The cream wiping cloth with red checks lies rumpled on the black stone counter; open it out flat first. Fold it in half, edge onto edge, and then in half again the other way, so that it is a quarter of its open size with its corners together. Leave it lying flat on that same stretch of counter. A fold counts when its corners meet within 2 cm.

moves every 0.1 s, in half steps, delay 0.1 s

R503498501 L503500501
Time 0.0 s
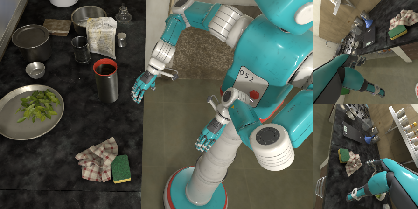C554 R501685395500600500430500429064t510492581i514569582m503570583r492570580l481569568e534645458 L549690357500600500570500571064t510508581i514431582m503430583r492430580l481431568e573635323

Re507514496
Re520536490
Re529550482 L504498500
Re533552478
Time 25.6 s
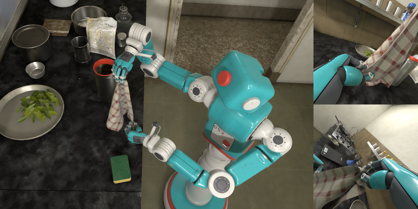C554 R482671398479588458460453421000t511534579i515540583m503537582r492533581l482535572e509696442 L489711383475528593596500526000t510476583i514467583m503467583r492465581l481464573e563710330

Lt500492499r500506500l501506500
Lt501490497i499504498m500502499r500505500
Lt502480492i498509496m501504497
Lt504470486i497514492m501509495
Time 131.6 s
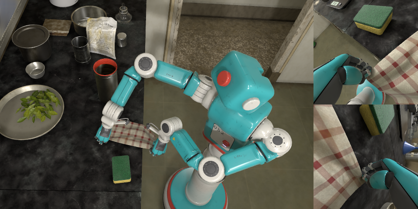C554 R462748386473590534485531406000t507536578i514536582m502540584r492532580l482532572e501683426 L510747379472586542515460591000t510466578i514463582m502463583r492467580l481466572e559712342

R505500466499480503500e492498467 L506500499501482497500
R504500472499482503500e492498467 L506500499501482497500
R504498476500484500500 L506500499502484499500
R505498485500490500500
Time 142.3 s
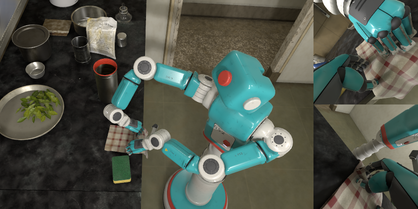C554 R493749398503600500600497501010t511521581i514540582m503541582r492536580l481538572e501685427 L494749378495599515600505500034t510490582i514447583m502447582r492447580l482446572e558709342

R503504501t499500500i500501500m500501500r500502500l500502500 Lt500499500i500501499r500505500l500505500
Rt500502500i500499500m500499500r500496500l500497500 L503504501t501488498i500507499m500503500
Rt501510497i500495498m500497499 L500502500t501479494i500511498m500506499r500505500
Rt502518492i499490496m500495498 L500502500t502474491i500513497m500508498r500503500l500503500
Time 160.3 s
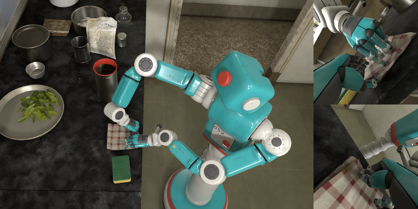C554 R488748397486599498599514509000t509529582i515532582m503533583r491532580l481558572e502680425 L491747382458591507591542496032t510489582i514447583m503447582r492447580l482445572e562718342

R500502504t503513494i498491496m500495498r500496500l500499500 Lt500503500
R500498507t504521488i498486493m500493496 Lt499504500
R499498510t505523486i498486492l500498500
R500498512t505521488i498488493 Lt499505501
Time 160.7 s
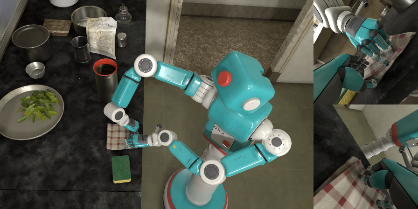C554 R488749398486599498599514509000t508532580i514528581m501532582r491528580l482557572e502680426 L491747382458591507591542496032t510489581i514447583m503447582r492447580l482445572e561718343

R498498513l500498500
R500498512t505518489 Lt499506501
R501498509l500499500
R501496506l500499500
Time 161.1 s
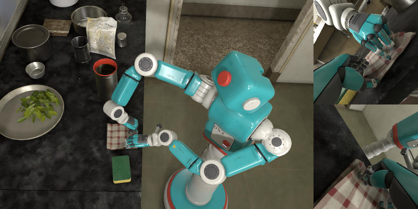C554 R487749401486599498599514509000t508537578i513527580m501532582r491528580l482555572e502681427 L491747382458591507591542496032t510489582i514447583m503447582r492447580l482445572e561718343

R501492502t504514491l500499500 Lt499507500
R503484501l500499500
R504474500l500499500 Lt499508500
R504466500l500499500 L502494499
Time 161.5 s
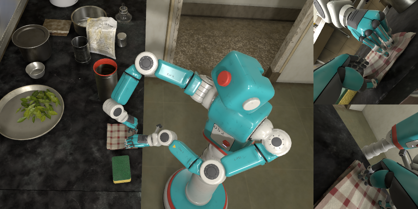C554 R487746401486599498599514509000t508537578i513527580m501532582r491528580l481553572e503680428 L490747382458591507591542496032t510489582i514447583m503447582r492447580l482445572e561718343

R504464502l500498500 L504486500t499509500
R504468502 L512474500
R505476501t503507497i499496498m502496498r500504500 L521466499t500499500
R504484500t502498502i500501500m501498499 L527466495t501495500
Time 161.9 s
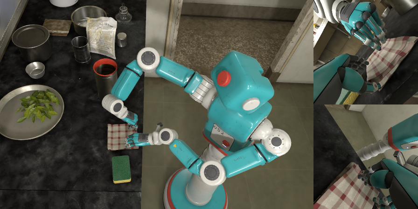C554 R487740401486599498599514509000t509537578i514527581m502532582r491529580l481552572e504678431 L492742382458591507591542496040t509497582i514447583m503447582r492447580l482445572e561717340

R503490501t501494504i500503500m501499500 L532472490
Ri500502499 L523484491t501496500
Rt500498501i500500499 Lt500498500
Rt500495502i501501500
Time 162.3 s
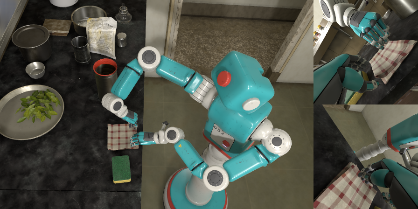C554 R487739401486599498599514509000t509536580i515530581m502533583r491532580l481552572e504678431 L496739381458591507591542496035t510491582i514447583m503447582r492447580l482445572e563717337

R505498501
R505498501
Rt499494502i500501501
hold
Rt498494502i501501501
Rm500500499
Rt498494502
hold
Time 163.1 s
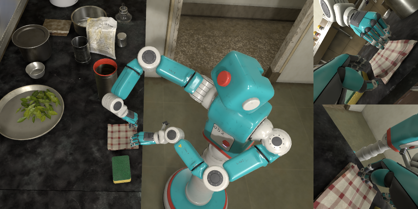C554 R487739401486599499599514509000t510535581i516531582m502532583r491532580l481552572e504678431 L496739381458591507591542496034t510491582i514447583m503447582r492447580l482445572e563717337

Rm500499500
Rt498495501
Rt498496501
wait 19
R516506504 L489506504500500504500t500506500i500494500m500494500r500494500l500495499
R526516505 L476512507501500509500
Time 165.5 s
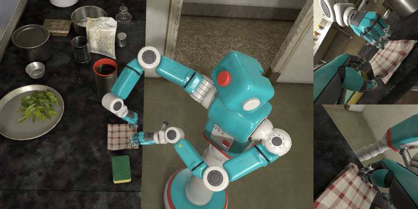C554 R488739401486599499599514509000t509535581i516531582m502532583r491532580l481551572e505678432 L495740381457590507590543496036t510492582i514446583m503446583r492446580l482444572e563717337

R529524506 L476518507
R528524504 L483524503l500499500
R522522501 L493524500
R514518501 L500518500
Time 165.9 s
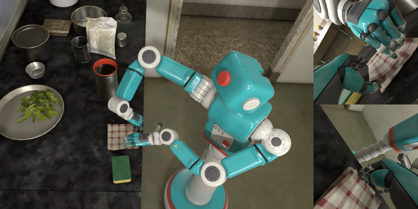C554 R492745402486599499599514508000t509535581i516531582m502532583r491532580l481551572e505680433 L490744382455589507589546496046t510497582i514441583m503441582r492441580l482440572e562719342

R507516500 L503512501
R504514502 L503508501l500499500
R504512502
R503510501 L502504499
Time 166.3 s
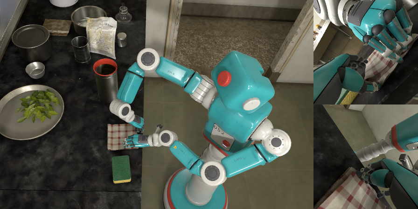C554 R493748402486599499599514509000t509535581i516531582m502532583r491532580l481551572e504681432 L490746382455589508589545496044t509495582i514441583m503441582r492441580l482439571e562719342

R501504502t499504498i499493497m501496498r500496500
R502500503t501513493i497489494m501494497l500499500 Lt501503500
R501500509t502519488i496488493m501493496
R501500513t502517489i497490494l501498500 Lt501504500
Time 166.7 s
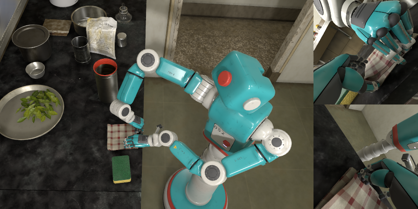C554 R493749402486599499599514509000t509538579i514527580m502530582r491528580l481551572e504682432 L490746382455589508589545496044t510495582i514441583m503441582r492441580l482439571e562719343

R500498516t503515491i498490495e503496505
R502498515t503513492i499490494e503496505 Lt501505500
R501498513i498489494m500497499l500499500
R501498513 Lt501505500
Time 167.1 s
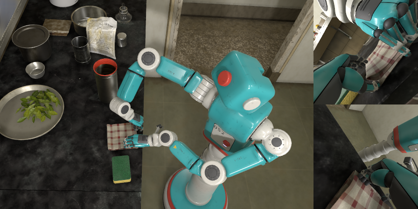C554 R492749405486599498599514509000t509540578i514528580m503527580r491528580l482549572e505682434 L490746382455589508589545496044t510495582i514441583m503441582r492441580l482439571e562719343

R502498511l500499500 Lt501506500
Rl500499500
R504492502l500499500 Lt501507500
R503486501l500499500
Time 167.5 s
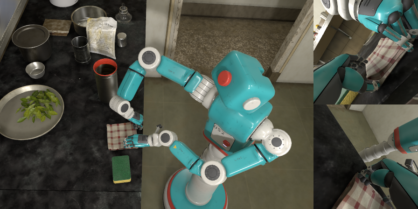C554 R492749406486599499599514509000t510540578i514529581m503527580r491528580l482548572e506682436 L490746382455589508589545496044t510495582i514441583m503441582r492441580l482439571e562719343

R503476501l500499500
R503468501l500499500 L503502498t501508499
R497464502l500499500 L503494498
R489466502l500499500 L504486500
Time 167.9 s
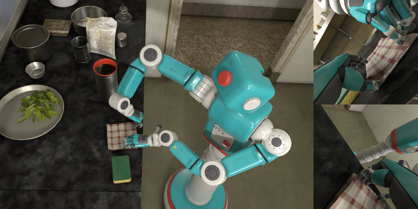C554 R491743407486599498599514509000t510540578i514529581m503527580r491528580l482547572e507681438 L490746382455589508589545496047t510498582i514441583m503441582r492441580l482439571e562719342

R482470501l500499500 L509474499t501506499
R479476501t501498501i499498499m499503501r500504500 L516464500t500499500
R482484501t500493503i500501499m499505501 L525466494t499495500
R488490500t500494503 L527474491
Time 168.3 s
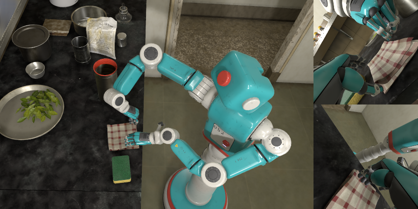C554 R487739407486599498599514509000t509539579i514530581m503527579r492531580l482546572e506679436 L493740382455589508589546496050t511501582i514441583m503441582r492441580l482439571e563718339

Ri501500498 L519486493
R501498502
Rt500494502i501501499
Rt500495502
